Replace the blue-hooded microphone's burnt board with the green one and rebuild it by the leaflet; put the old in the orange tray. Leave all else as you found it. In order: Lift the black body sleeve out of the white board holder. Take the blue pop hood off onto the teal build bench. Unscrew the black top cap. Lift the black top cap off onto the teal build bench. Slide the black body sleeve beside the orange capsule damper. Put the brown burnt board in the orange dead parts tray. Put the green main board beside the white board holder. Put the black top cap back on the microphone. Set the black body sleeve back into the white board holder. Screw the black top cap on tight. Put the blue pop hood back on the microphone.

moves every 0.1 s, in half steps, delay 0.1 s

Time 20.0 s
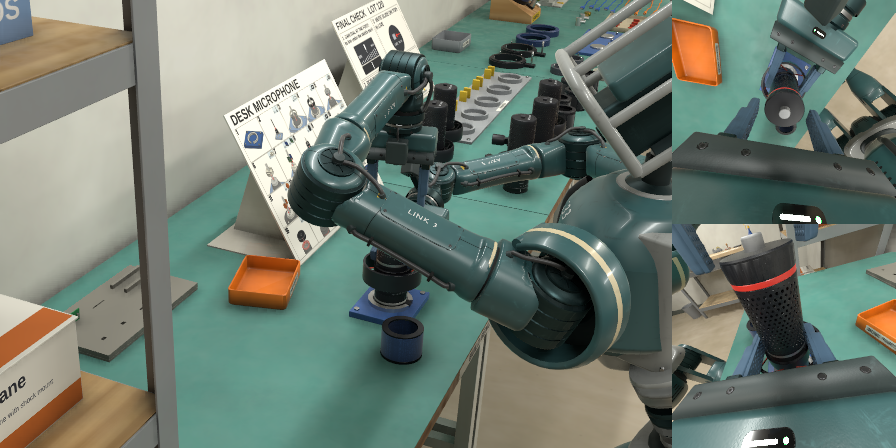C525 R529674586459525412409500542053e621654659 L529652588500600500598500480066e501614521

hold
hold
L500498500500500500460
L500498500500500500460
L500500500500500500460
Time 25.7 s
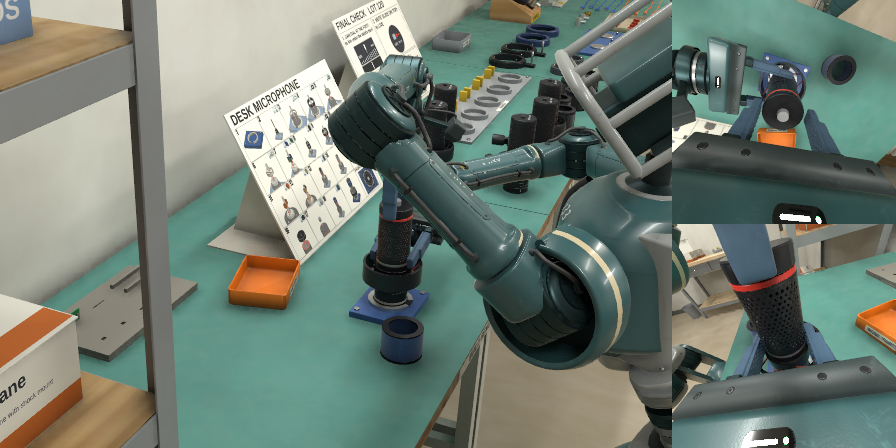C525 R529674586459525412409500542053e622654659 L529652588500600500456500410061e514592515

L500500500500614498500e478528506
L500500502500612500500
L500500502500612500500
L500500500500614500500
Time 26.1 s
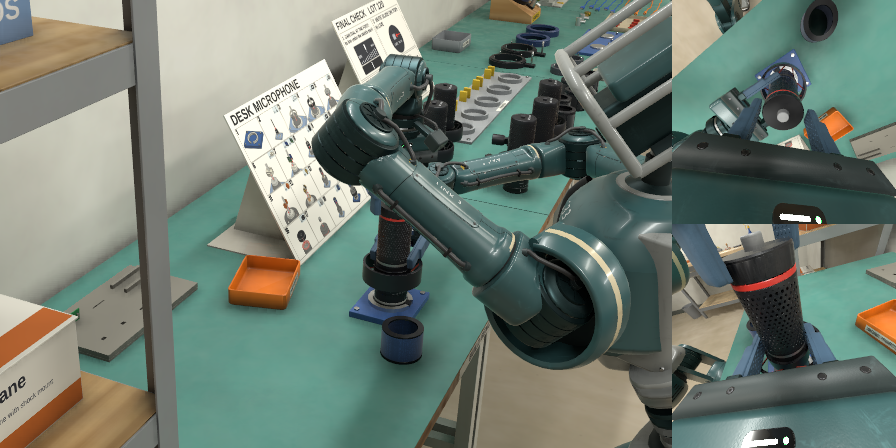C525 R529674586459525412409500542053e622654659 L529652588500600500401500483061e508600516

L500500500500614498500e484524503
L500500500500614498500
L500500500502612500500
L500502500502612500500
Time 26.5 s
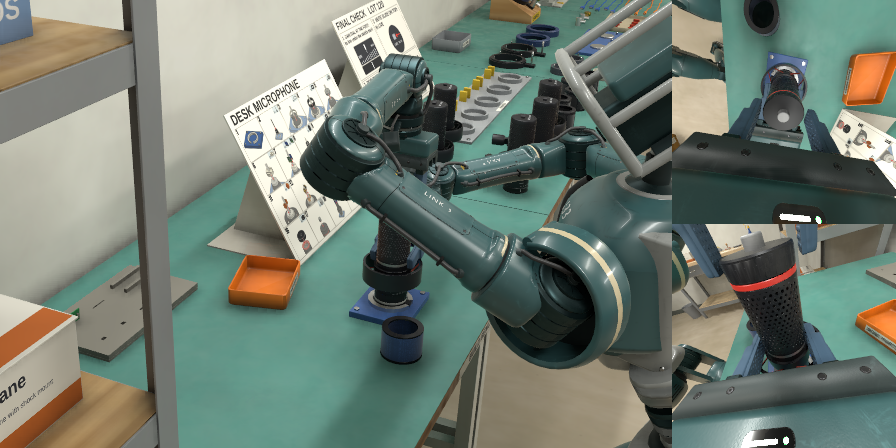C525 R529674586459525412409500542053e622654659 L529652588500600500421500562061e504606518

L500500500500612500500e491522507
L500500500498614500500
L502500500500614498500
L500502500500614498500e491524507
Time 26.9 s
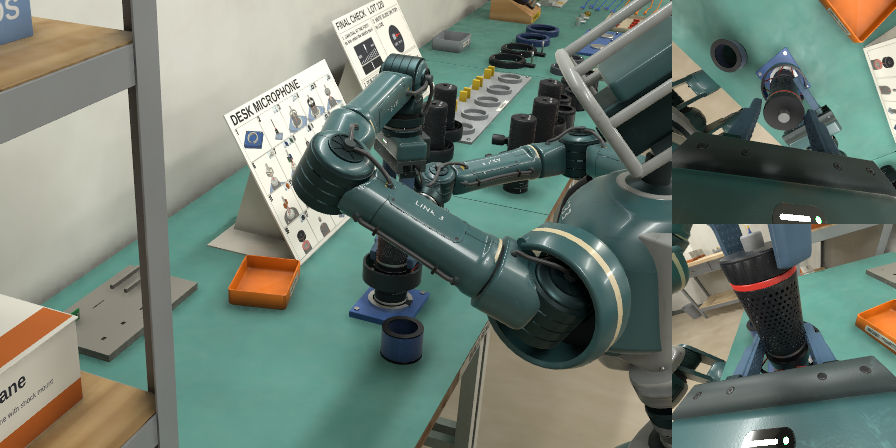C525 R529674586459525412409500542053e622654659 L529652588500600500482500598061e503610519

L500500500500614500500
L500500500500612500500
L500500500500614500500e496512504
L500500500500614500500e502494498
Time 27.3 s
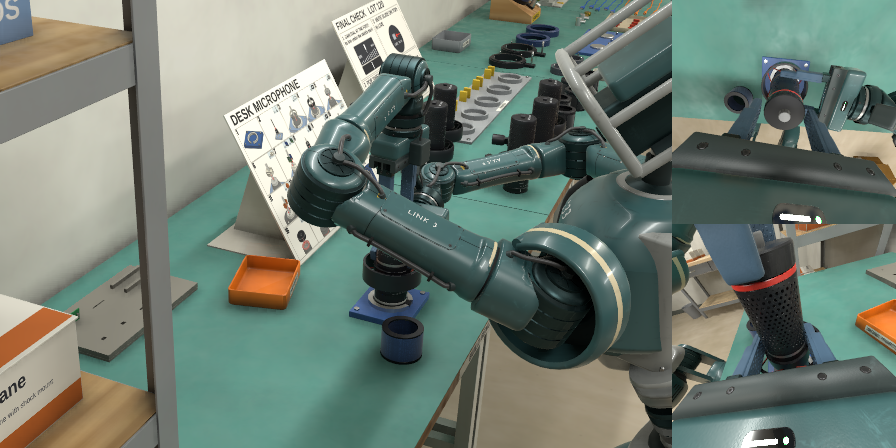C525 R529674586459525412409500542053e622654659 L529652588500600500561500579061e501615521

L502500500500612500500
L500500500500612498500
L500500500500606498500e495518506
L500500500500568500500
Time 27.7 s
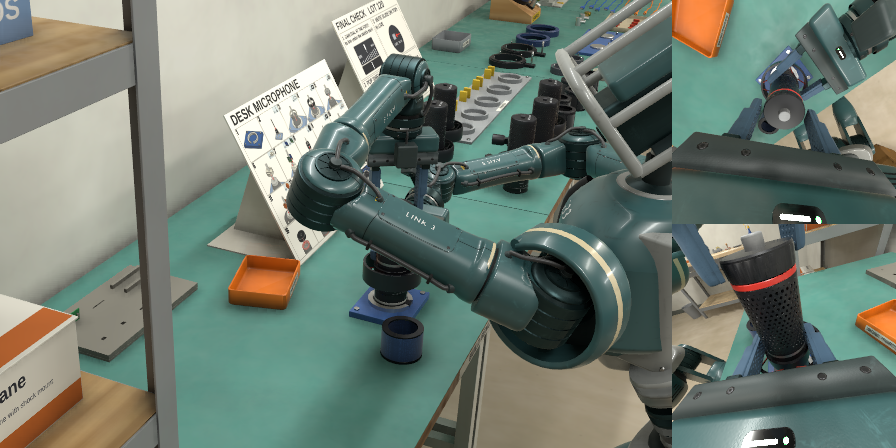C525 R529674586459525412409500542053e622654659 L529652588500600500600500508061e500617521

hold
L500500500
L500498500500500500500
L500498500500500500460
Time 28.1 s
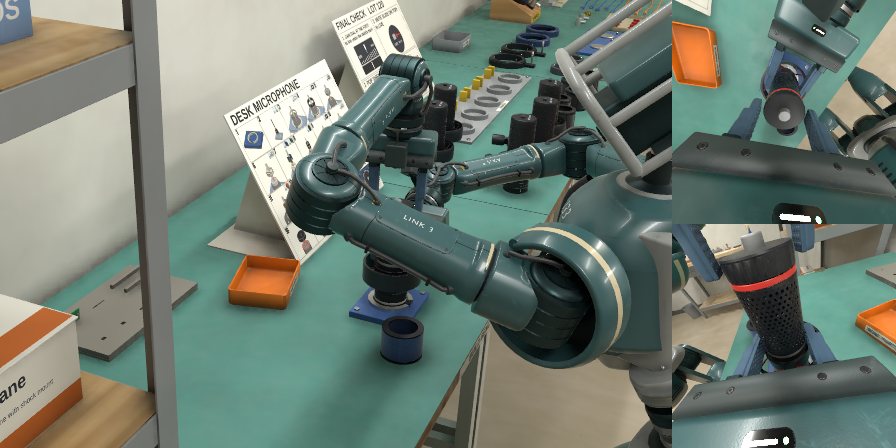C525 R529674586459525412409500542053e622654659 L529652588500600500598500478061e500618522

L500500500500500500460
L500500500500500500460
L500500500500500500460
L500500500500500500490
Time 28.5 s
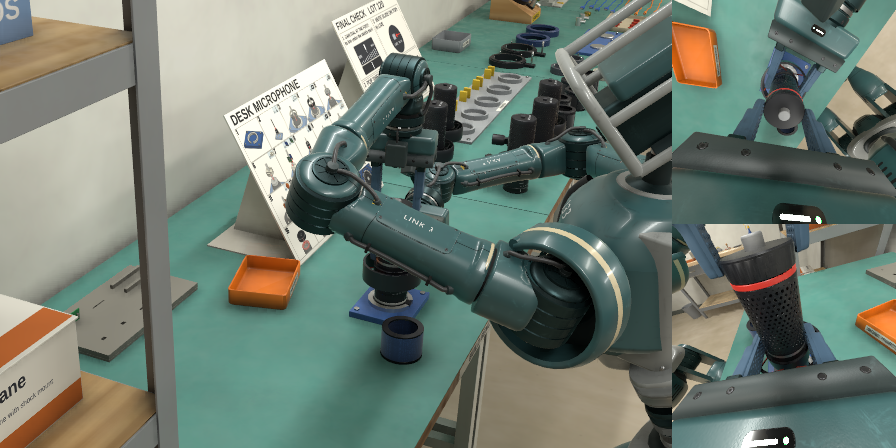C525 R529674586459525412409500542053e622654659 L529652588500600500597500478053e500618522

L500500500500500500490
L500500500500474500490
L500500500500430500500
L500502500500398500500
L500502500500388502500e507476491
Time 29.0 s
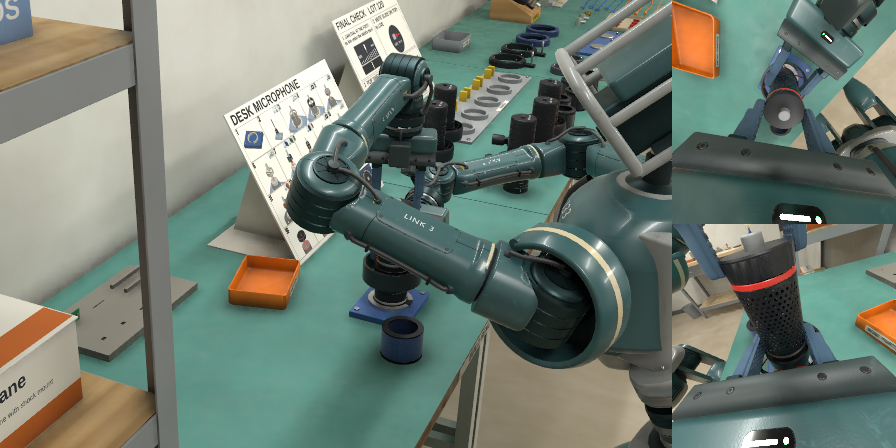C525 R529674586459525412409500542053e622654659 L529652588500600500600500501052e500617521

L498502500500386502500
L498502500500388500500
L498502500498388500500e509474491
L498502500498386502500
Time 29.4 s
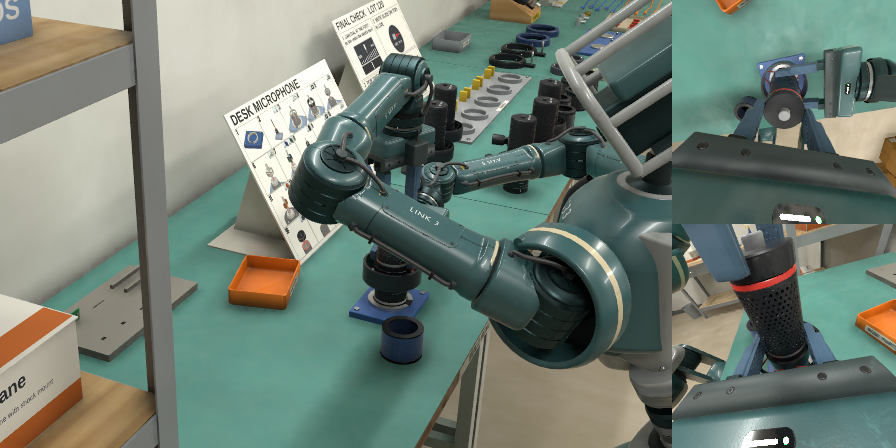C525 R529674586459525412409500542053e622654659 L529652588501600500567499574052e502613520

L498502498498386502500
L498502498498386502500
L498502498498386502500e515470493
L498502498496386502500
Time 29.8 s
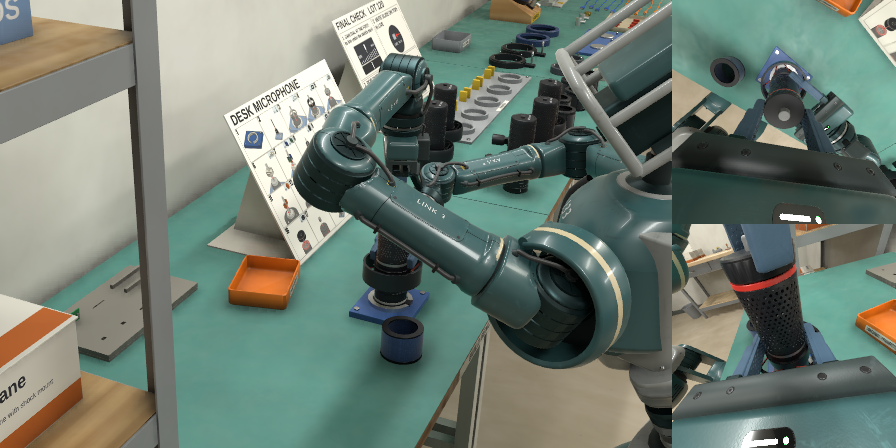C525 R529674586459525412409500542053e621654659 L529652588501600501480499598052e504606517

L500502498496386500500
L500502498498388500500e516472495
L500502498498388500500
L500502498498386500500
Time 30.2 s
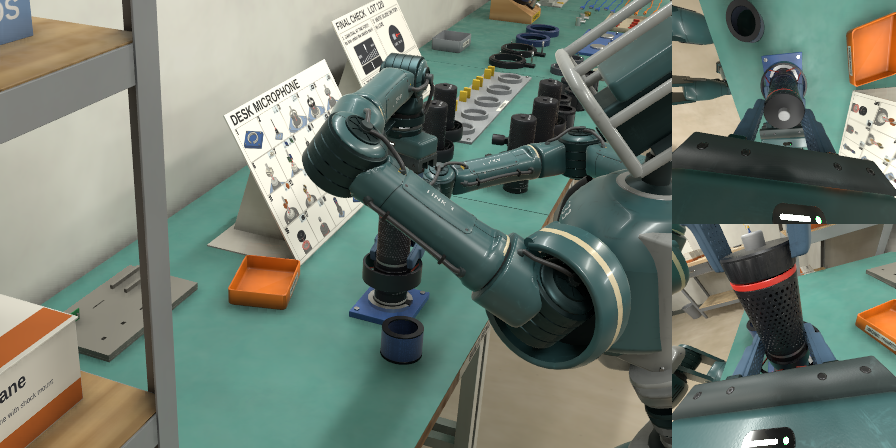C525 R529674586459525412409500542053e621654659 L529652588500600501419499559052e507601516

L500502498498386500500e522472496
L500502498498386500500
L500502498498388500500
L500504498498388500500e526468498
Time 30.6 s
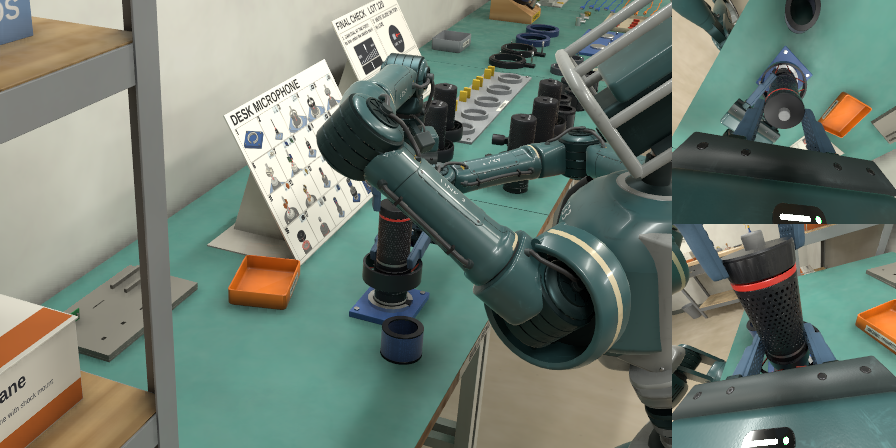C525 R529674586459525412409500542053e621654659 L529652588500600501402500479052e511595515

L500504498498386500500
L500504498498386500500
L500504498498386500500e532468499
L500504498498386500500
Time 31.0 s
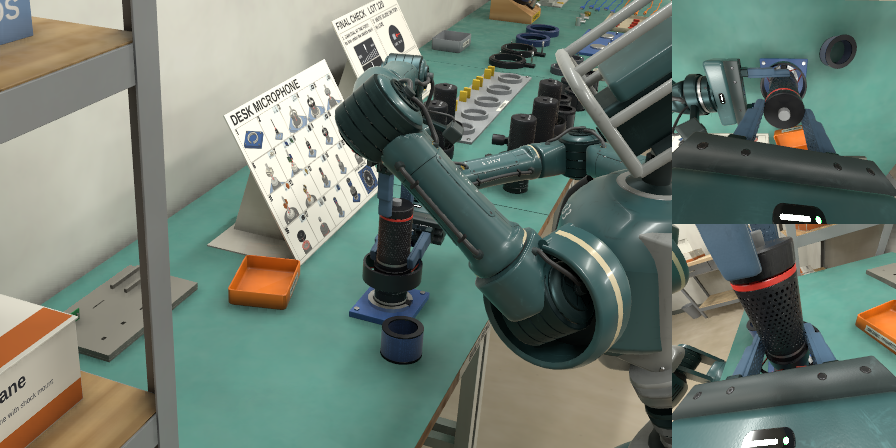C525 R529674586459525412409500542053e621654659 L529652588500600500449500414052e517589514

L502504498498388502500
L500504498498388502500e514490503
L500504498498388500500e502500504
L500504498498386500500
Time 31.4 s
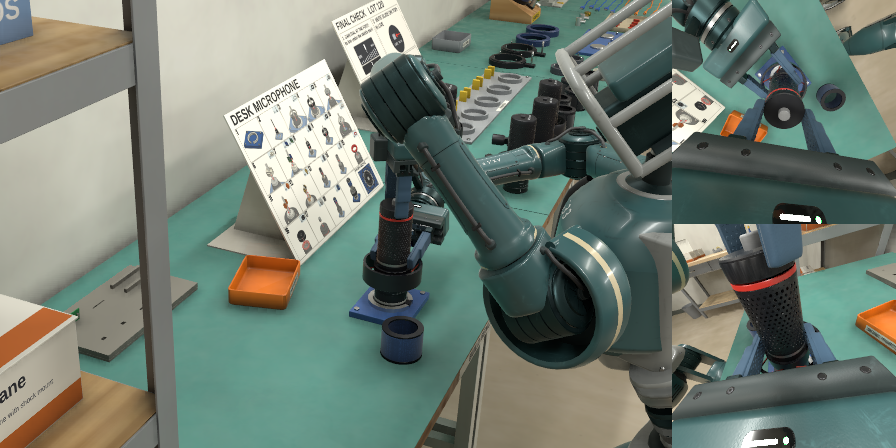C525 R529674586459525412409500542053e621654659 L529652588500600501540501408052e522584514

L502504500498412500500
L502504500498456500500
hold
hold
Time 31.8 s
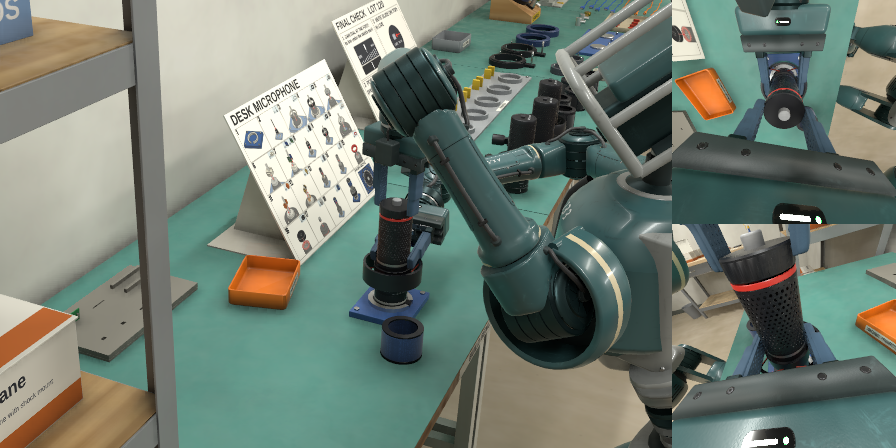C525 R529674586459525412409500542053e622654659 L529652588500600501579500439052e526581515

L500504498498502500515
L500504498498502500509
hold
hold
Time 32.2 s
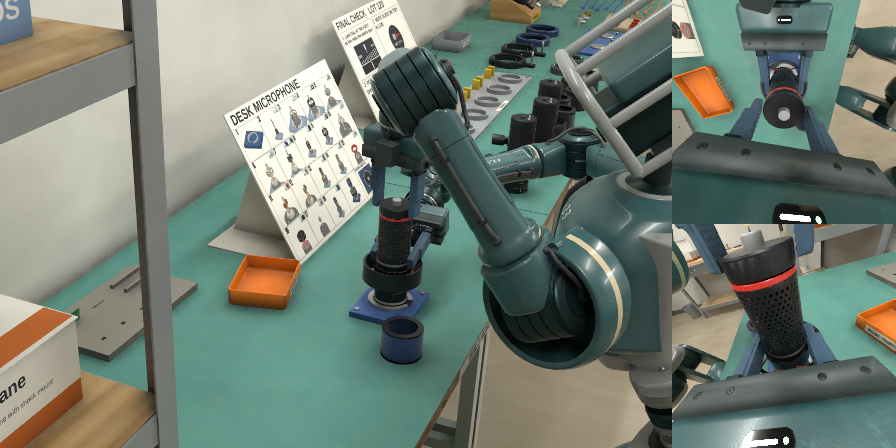C525 R529674586459525412409500542053e622654659 L529652588500600500579500439061e526581515

L502500502500508500500
L500500502500546500500
L500500500500588498500
L500498500500610498500
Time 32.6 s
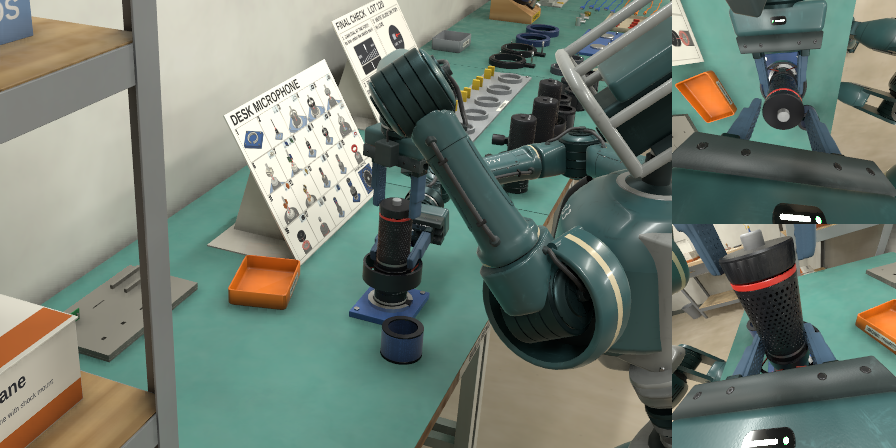C525 R529674586459525412409500542053e622654659 L529652588500600500570500429061e525582515

L500500500502612500500
L500500500502612500500
L500500500500614498500
L500500502500614498500e474528504
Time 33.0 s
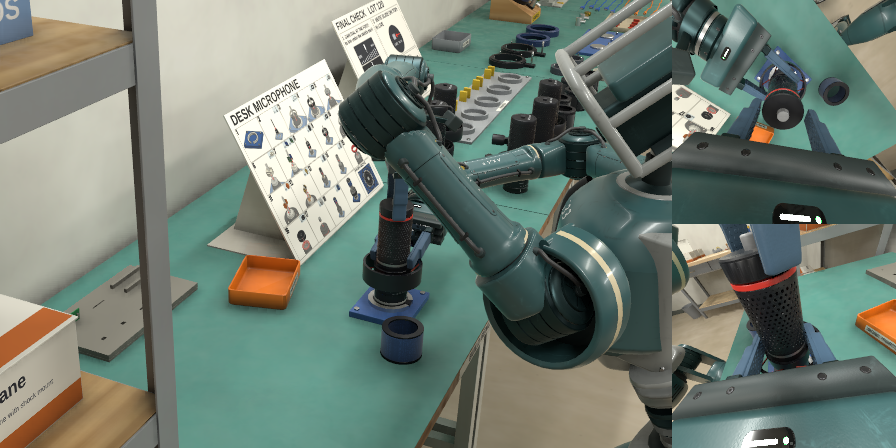C525 R529674586459525412409500542053e622654659 L529652588500600500496500400061e516589514

L500500500500614500500
L500500500502612500500
L500500500502612498500
L500500500500614500500e482526505
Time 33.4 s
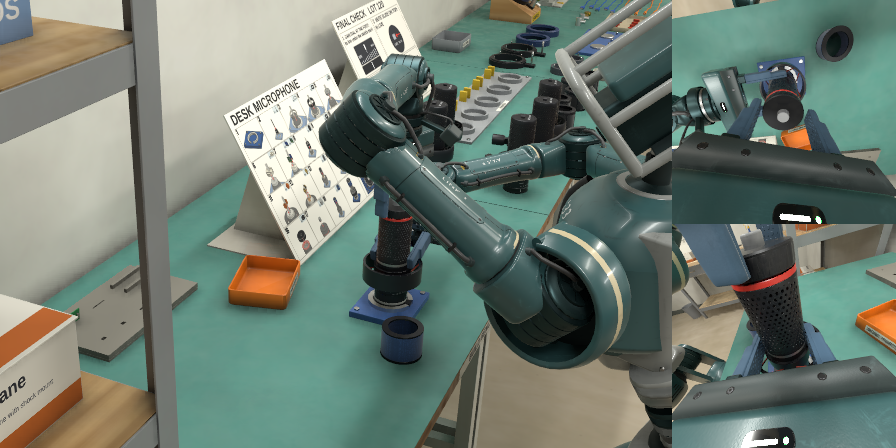C525 R529674586459525412409500542053e622654659 L529652588500600500417500444061e509598515

L500500500500614500500
L500500500500614500500
L498500500500612498500
L500500500500612498500e487524507
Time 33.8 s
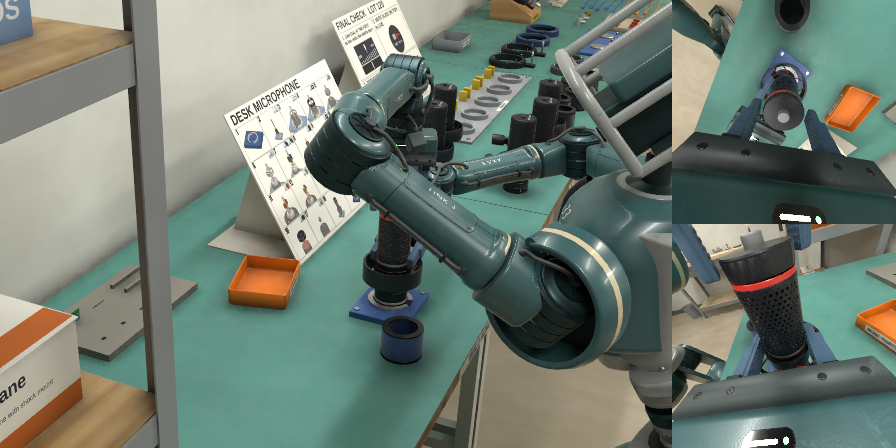C525 R529674586459525412409500542053e622654659 L529652588500600500401500514061e506602517

L500500500500614500500
L502500500500614500500
L500502500500614498500e491524507
L500502502500612498500
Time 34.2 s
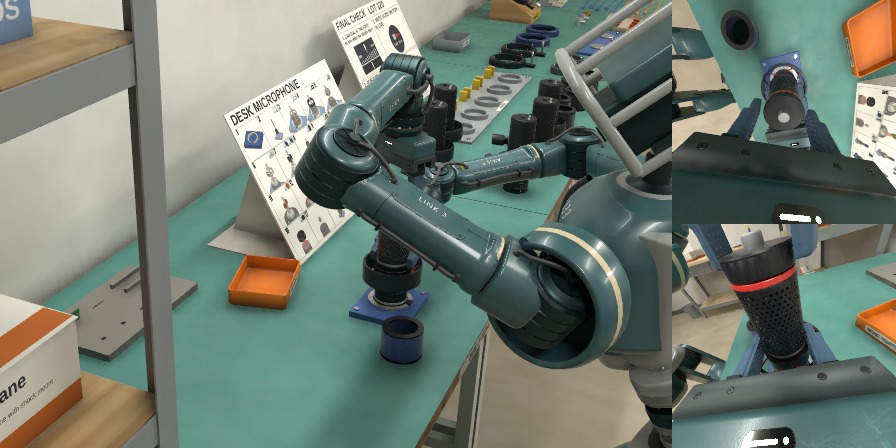C525 R529674586459525412409500542053e622654659 L529652588500600500444500583061e504608518

L500500500500612500500
L500500500502614500500
L500500500500614498500e493520507
L500500500500614500500
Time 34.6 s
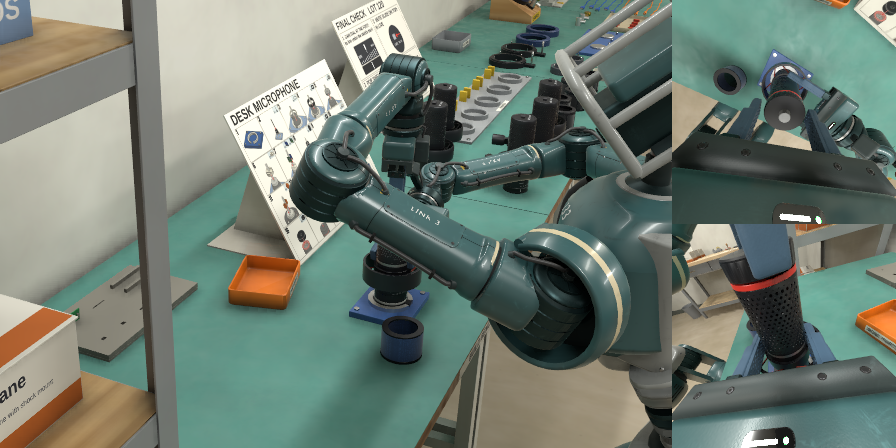C525 R529674586459525412409500542053e622654659 L529652588500600500534500594061e501614520

L500500500500612500500e498506504
L500500500500614500500e500498500
L500500500500614500500
L502500500500614500500
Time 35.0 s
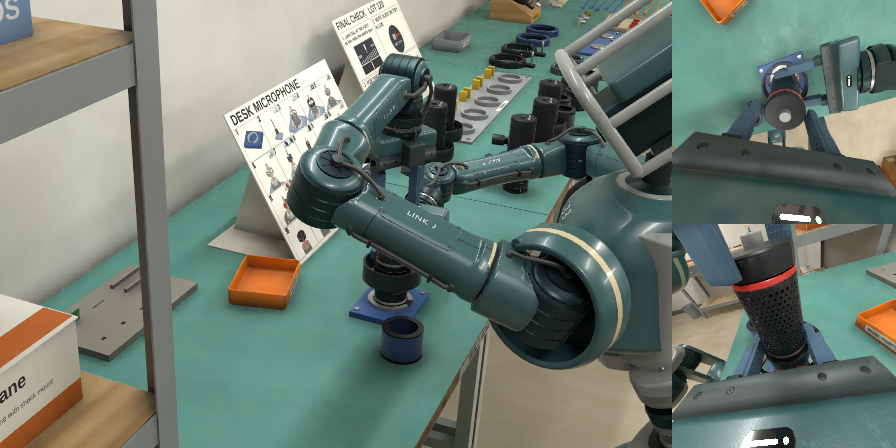C525 R529674586459525412409500542053e622654659 L529652588500600500592500538061e501616521

L500500500500606500500e497518508
L500498500500566500500
L500500500500524500500
hold
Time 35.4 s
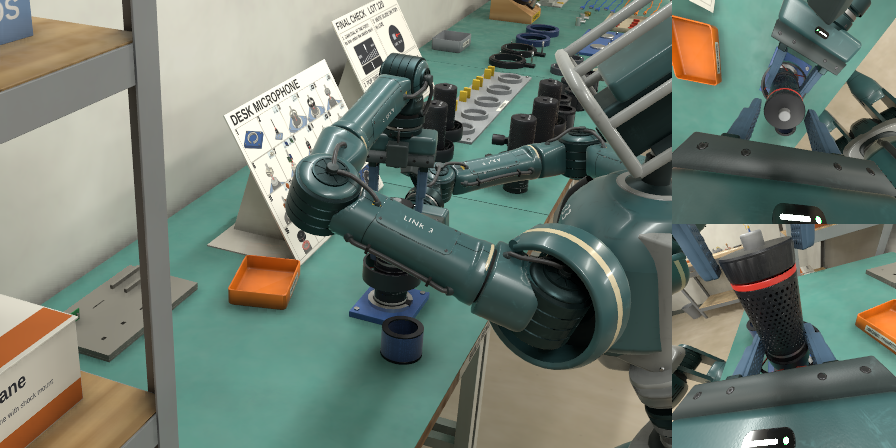C525 R529674586459525412409500542053e622654659 L529652588500600500598500480061e500618522

hold
L500500500500500500460
L500498500500500500460
L500498500500500500460
